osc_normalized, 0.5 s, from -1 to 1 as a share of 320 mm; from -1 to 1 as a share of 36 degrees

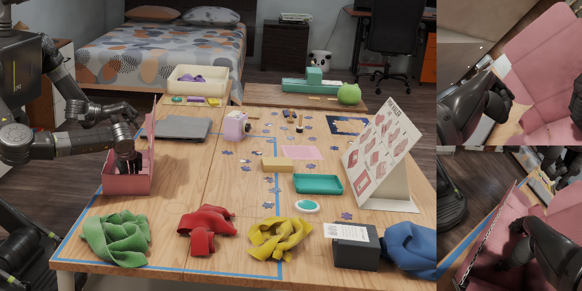R 504 -124 756, 6 3 -100, -20 98 2, 90, tips 15 -6 125, 21 99 126, 5 98 125, -13 100 122, -27 98 106. L 489 38 890, 72 17 -67, -64 -22 -74, 0, tips 21 -44 80, 18 -48 124, 7 -44 75, -10 -40 66, -23 -39 60. Base. Camera 1050 -1658 1523, -14 92 -37, 98 17 4

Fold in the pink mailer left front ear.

[0.000, 0.000, 0.000, 0.000, 0.000, 0.000, -0.88, -0.002, 0.006, 0.002, 0.000, 0.000, 0.000, -0.005, 0.009, -0.001, 0.000, 0.000, 0.000, 0.000, 0.000, 0.000, 0.191, 0.073, -0.028, 0.012, -0.060, 0.033, 1.00, 0.000, 0.000, 0.000, 0.000, 0.000, 0.000, 0.000, 0.000, 0.000, 0.000, 0.000, 0.000, 0.000, 0.000, 0.000, 0.000, 0.000, 0.000]
